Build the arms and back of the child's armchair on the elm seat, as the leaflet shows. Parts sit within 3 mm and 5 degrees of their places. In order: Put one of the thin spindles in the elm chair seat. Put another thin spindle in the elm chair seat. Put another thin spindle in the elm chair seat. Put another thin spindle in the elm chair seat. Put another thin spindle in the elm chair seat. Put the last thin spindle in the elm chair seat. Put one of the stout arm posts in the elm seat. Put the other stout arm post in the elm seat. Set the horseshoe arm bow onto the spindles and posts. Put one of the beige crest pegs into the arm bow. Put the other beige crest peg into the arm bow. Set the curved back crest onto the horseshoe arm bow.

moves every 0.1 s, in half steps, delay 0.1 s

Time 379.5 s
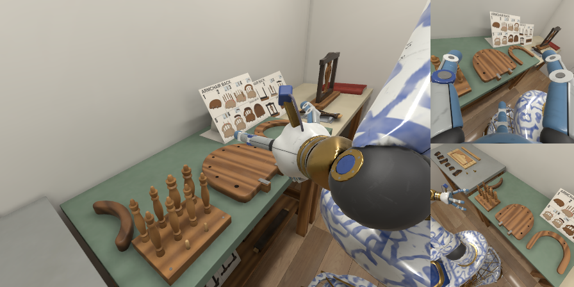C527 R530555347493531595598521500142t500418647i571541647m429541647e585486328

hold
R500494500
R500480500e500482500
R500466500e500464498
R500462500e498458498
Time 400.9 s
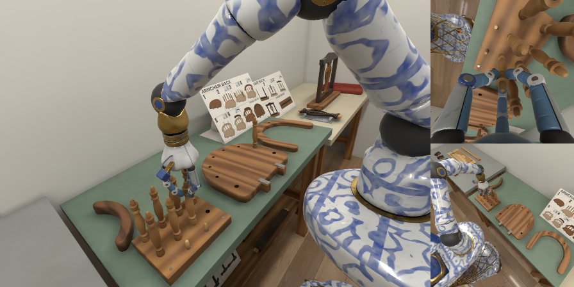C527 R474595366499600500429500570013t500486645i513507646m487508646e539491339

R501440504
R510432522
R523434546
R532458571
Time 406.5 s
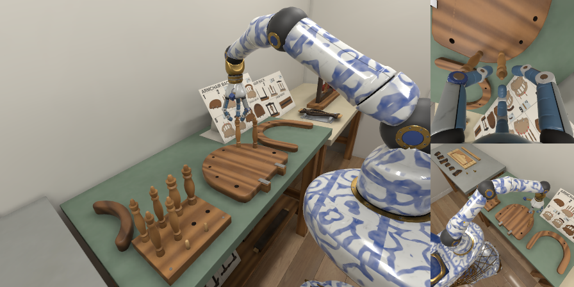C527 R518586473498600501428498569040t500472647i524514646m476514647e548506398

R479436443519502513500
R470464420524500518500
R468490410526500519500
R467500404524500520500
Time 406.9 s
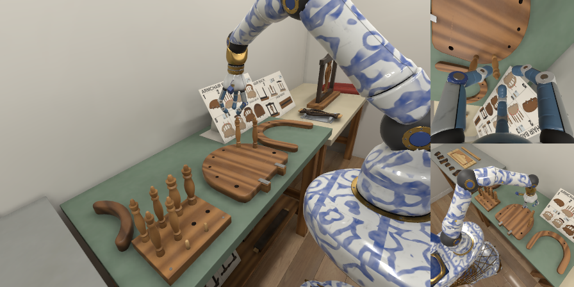C527 R512578458485597519430476568040t500472647i524514646m476514647e552488376

R465500401518500519500
R462500399507500513500
R461500402497500507500
R461502404493500505500
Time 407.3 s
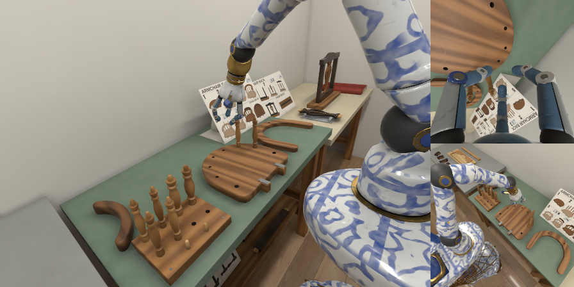C527 R504577436474593526434464566040t500472647i524514646m476514647e560478361

R461500404491500506500
R461500402491498504500
R461500404491498504500
R461500404491500504500e510494466
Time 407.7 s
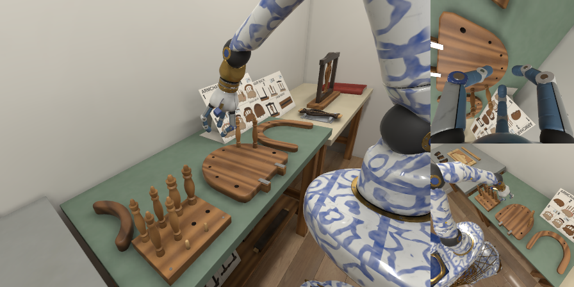C527 R496578416471593521435465567040t500472647i524514646m476514647e563476355

R461500404491500504500e506496466
R459498404491498504500
R461500404491498504500
R461500404491498504500
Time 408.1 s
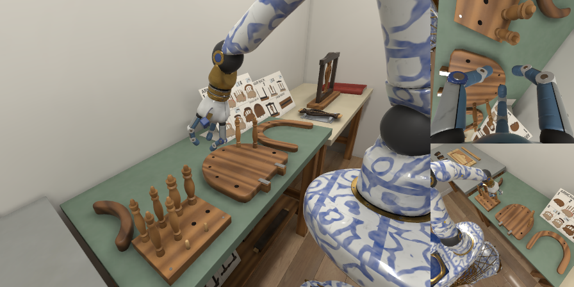C527 R488577394468594515435467569040t500472647i524514646m476514647e565475348

R461500402491500504500
R461500404491500504500
R461500406491498504500
R462498408490498502500
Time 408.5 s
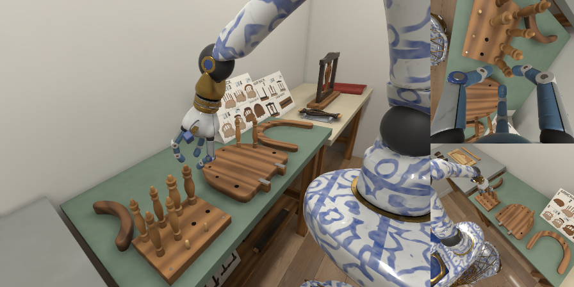C527 R479578372466594508436470571040t500472647i524514646m476514647e565475343

R466498419492498502500
R474500438494498503500
R484500460494500503500
R494500481496500501500
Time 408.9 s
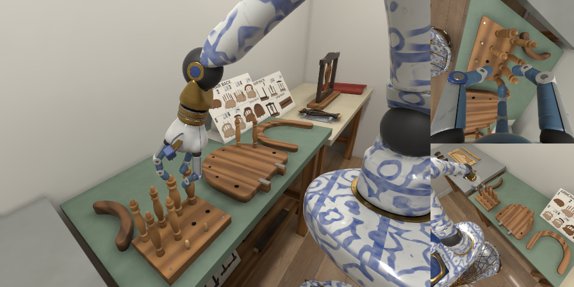C527 R473578355465593504436473572040t500472647i524514646m476514647e563476338

hold
R500498500
hold
hold
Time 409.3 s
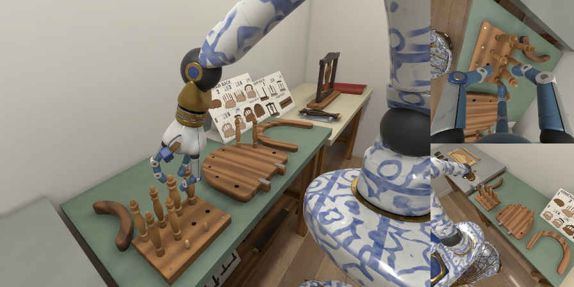C527 R473578354465594502436474572040t500472647i524514646m476514647e563476338

hold
R490508502500500490500
R480516502498500478500e448528482
R472524501498500470500
R470528502497500466500
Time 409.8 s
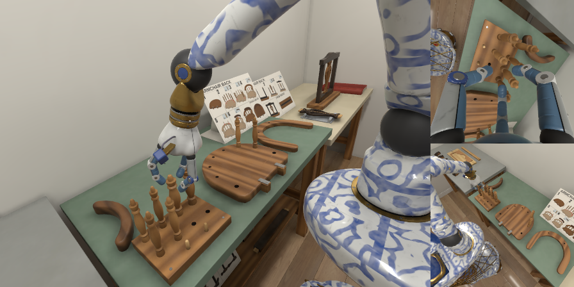C527 R471579354472596502434480572040t500472647i524514646m476514647e557479336

R470540504498500468500
R472550503499500472500
R482556501499500482500
R494556501t500503500i498499500m502499500
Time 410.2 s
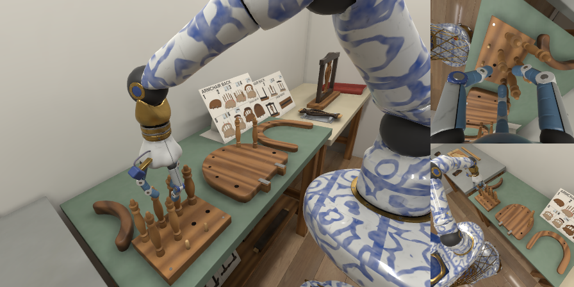C527 R464590354499600501431498572040t500472647i524514646m476514647e536495334

R502544500t500509500i493496500m507496500
R502530500t500512500i490494500m510494500
R500516500t500512500i490494500m511494500
R500504500t500506500i491495500m505497500
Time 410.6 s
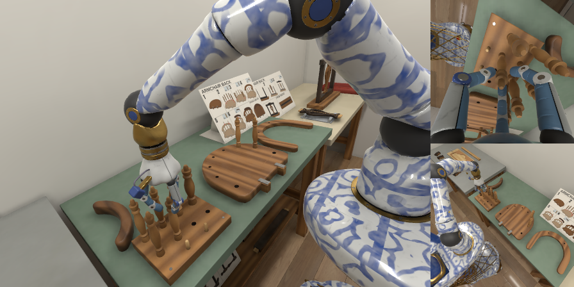C527 R464599354500600501431499572022t500482647i518510647m483510647e533498334

Rt500504500i495497500m505497500
Rt500504498i495497497m506497497
Rt500506497i494496496m509495495
hold
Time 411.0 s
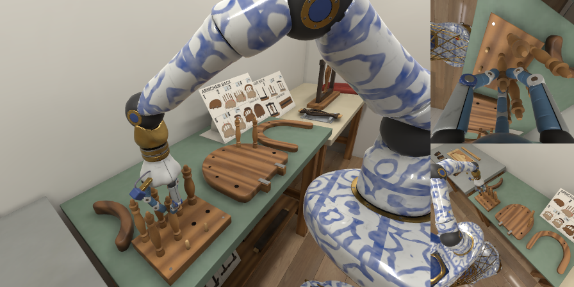C527 R464599354499600501431499572016t500485647i514508648m486508648e533497334

Rt500505497i494497496m507496496
Rt500506497i492497496m507496496
R500498500i491496495m508495495
R500486500t500507497i490496495m509494495
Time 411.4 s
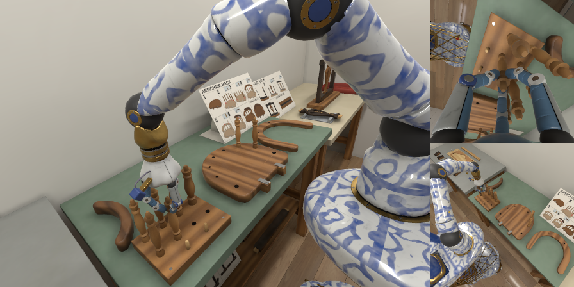C527 R464599354500600501431499572014t500486646i514507646m487508646e533497334

R500472500t500508496i489495494m510494494
R500456500t500509496m512493494
R501444504t500509495i488494493m513493493
R511434516
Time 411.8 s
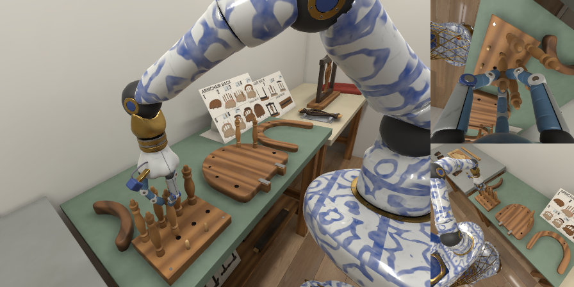C527 R464591354499600501431499572013t500487646i513507646m487507646e535495334

R526430532
R543454553e534468518
R555482573e529474523
R557496585e524478530
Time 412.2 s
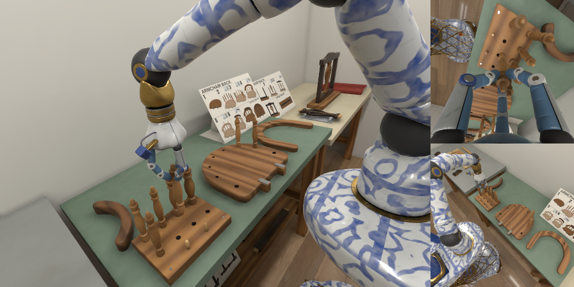C527 R471580364499600501431499572013t500487646i513507646m487508646e542488337

R554498589500502498500e517484535
R548500591e509492537
R540500592500500500500e503498536
R535500597
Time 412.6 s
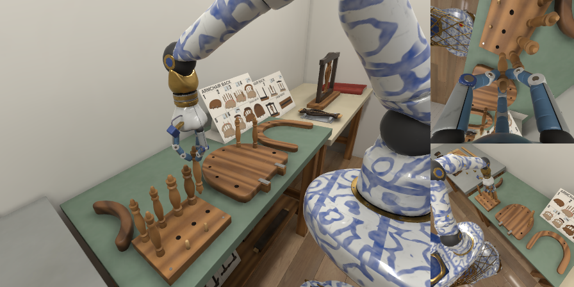C527 R482580384499600500431500573013t500487646i513507646m487508646e547485345

R529498598
R525500599
R523500599500502500500
R523500599m513492492
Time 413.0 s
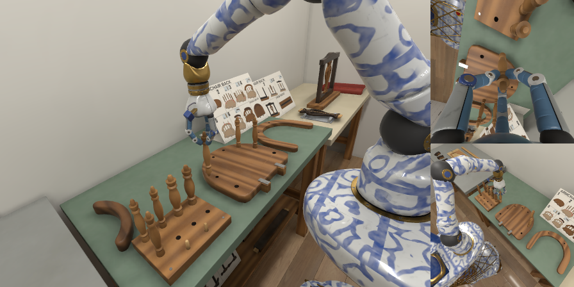C527 R488580406499600500431500573013t500487646i513507646m487508646e545486354

R523500599
R523500599
R521500600
R521500600
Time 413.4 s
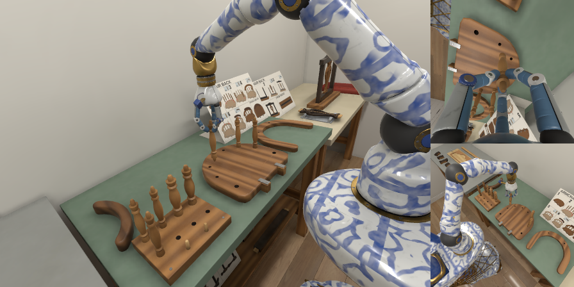C527 R493580429499600500432500573012t500487646i513507646m487507646e542491367

R523498599
R523498599t500509496i487495494e492544565
R523502597
R520510592
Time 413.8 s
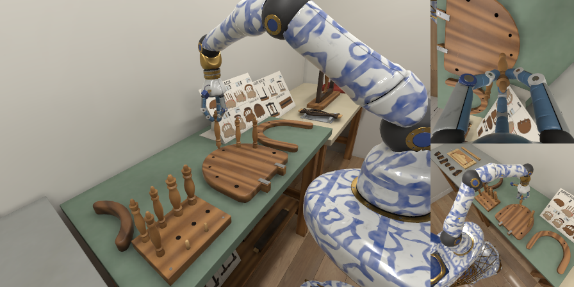C527 R498580454500600499432500573013t500487646i513507646m487507646e540503386

R518514582
R514514561
R510512539
R503508516500502500500
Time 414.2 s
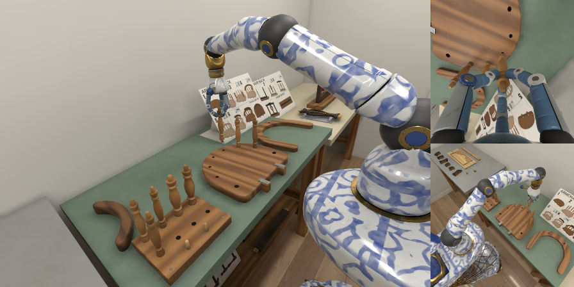C527 R501583468500600499432500573012t500487646i513507646m487507646e541513397

R501502504
R500500500502500502500
hold
hold
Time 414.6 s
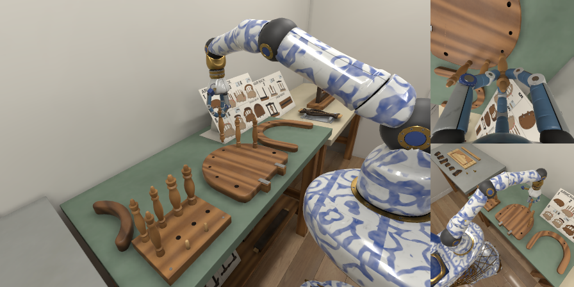C527 R501583468499600500432499574012t500487646i513507646m487507646e541514398

hold
hold
R500512498
R500528498
R500536500498500500500
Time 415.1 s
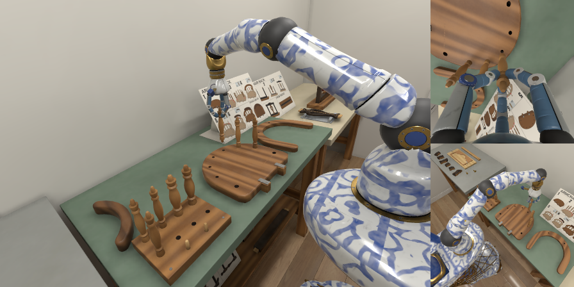C527 R501584468499600500432499574012t500487646i513507646m487507646e541514397

R502536500
R502530500
R500524500
R500520500
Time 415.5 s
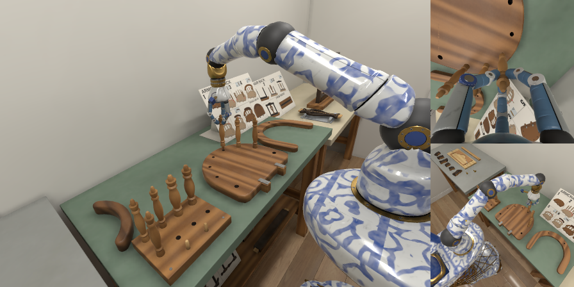C527 R501593468499600499432500574012t500487646i513507646m487507646e540516398

R500520500
R500520498
R500518500
R500510500
